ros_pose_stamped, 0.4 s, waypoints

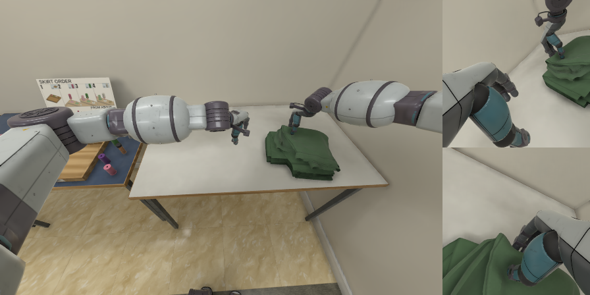R 876 -337 74, -18 2 -98, 97 -13 -18, 27, tips 21 35 153, 30 81 155, 6 82 154. L 694 -25 185, 18 -12 -98, -92 34 -21, 75, tips 21 -10 153, 30 -105 155, 6 -106 154. Base. Camera 192 8 661, 65 7 -76, 11 -99 0
right_pose: {position: {x: 0.8762, y: -0.3371, z: 0.0736}, orientation: {x: -0.749, y: -0.656, z: 0.062, w: 0.068}}
right_gripper: {position: 0.0265}
right_thumb: {thumb_x: 0.0214, thumb_y: 0.0346, thumb_z: 0.1532}
right_index: {index_x: 0.0301, index_y: 0.0814, index_z: 0.1547}
right_middle: {middle_x: 0.0059, middle_y: 0.0816, middle_z: 0.1545}
left_pose: {position: {x: 0.6941, y: -0.0246, z: 0.1855}, orientation: {x: -0.565, y: 0.818, z: -0.101, w: 0.038}}
left_gripper: {position: 0.0747}
left_thumb: {thumb_x: 0.0212, thumb_y: -0.0103, thumb_z: 0.1532}
left_index: {index_x: 0.0297, index_y: -0.1053, index_z: 0.1546}
left_middle: {middle_x: 0.0057, middle_y: -0.1055, middle_z: 0.1542}
base: {forward: 0.0000, left: 0.0000, turn_left: 0.000}

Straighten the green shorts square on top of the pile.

right_pose: {position: {x: 0.8708, y: -0.3362, z: 0.0739}, orientation: {x: -0.750, y: -0.657, z: 0.050, w: 0.060}}
right_gripper: {position: 0.0135}
right_thumb: {thumb_x: 0.0214, thumb_y: 0.0396, thumb_z: 0.1532}
right_index: {index_x: 0.0301, index_y: 0.0742, index_z: 0.1548}
right_middle: {middle_x: 0.0059, middle_y: 0.0735, middle_z: 0.1548}
left_gripper: {position: 0.0752}
left_thumb: {thumb_x: 0.0213, thumb_y: -0.0100, thumb_z: 0.1532}
left_index: {index_x: 0.0297, index_y: -0.1055, index_z: 0.1546}
left_middle: {middle_x: 0.0057, middle_y: -0.1063, middle_z: 0.1542}
